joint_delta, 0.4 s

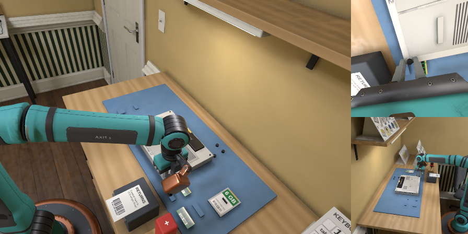R joints 40 -4 104 0 80 66, 488 -356 61, 0 0 -100, 96 -27 0, 22. Base. Camera 134 -617 743, 60 44 -67, 65 -75 8

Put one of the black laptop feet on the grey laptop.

R500500494500506500506
